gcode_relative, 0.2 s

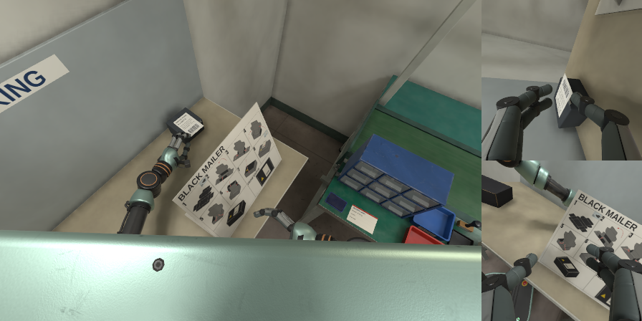R 204 -46 1020, 26 85 -46, 92 -7 39, 75, tips 0 -46 145, 12 45 146, -12 46 147. L 552 229 918, 91 -29 -29, -31 -4 -95, 28, tips 0 23 145, 12 -22 146, -12 -22 146. Base. Head 2 62. Camera 115 2 1593, 47 1 -88, 3 -100 0

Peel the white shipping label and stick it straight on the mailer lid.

T1 G91 G1 X0.4 Y-0.2 Z-0.1
T2 G91 G1 X17.4 Y1.1 Z-18.8 A5.2 B-1.6 C0.2 S27.6
